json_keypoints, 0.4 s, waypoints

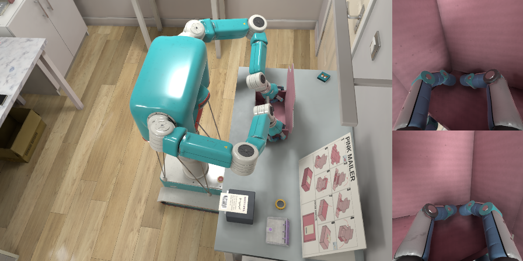R 486 -29 830, 39 6 -92, 73 -62 27, 11, tips 0 -11 122, 12 0 119, 0 13 122, -14 0 119. L 464 191 832, 53 23 -82, -53 -67 -53, 24, tips 0 14 117, 13 0 117, 0 -23 121, -19 0 119. Base. Camera 425 -821 2160, -21 49 -85, 97 21 -12
{"right": {"points": [439.1, -35.8, 940.5, 474.8, -19.0, 826.1, 497.3, -38.1, 834.4], "thumb": [0.0, -11.0, 121.8], "index": [12.2, 0.0, 118.6], "middle": [0.0, 13.1, 122.2], "ring": [-13.8, 0.0, 118.5]}, "left": {"points": [400.7, 163.5, 930.5, 452.6, 175.9, 820.8, 475.8, 205.2, 844.0], "thumb": [0.0, 13.9, 116.9], "index": [12.7, 0.0, 117.5], "middle": [0.0, -23.5, 121.1], "ring": [-19.2, 0.0, 119.2]}, "base": [0.0, 0.0, 0.000]}

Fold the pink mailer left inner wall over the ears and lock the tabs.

{"right": {"points": [439.6, -34.7, 940.8, 479.2, -20.5, 828.0, 493.9, -33.0, 833.3], "thumb": [0.0, 6.9, 109.9], "index": [-4.8, 0.0, 106.7], "middle": [0.0, -14.9, 102.1], "ring": [3.1, 0.0, 108.5]}, "left": {"points": [397.4, 164.3, 931.0, 440.4, 161.5, 810.1, 487.2, 221.7, 859.5], "thumb": [0.0, 38.7, 123.0], "index": [40.1, 0.0, 122.8], "middle": [0.0, -43.2, 123.0], "ring": [-52.7, 0.0, 122.2]}, "base": [-0.1, 0.0, 0.000]}
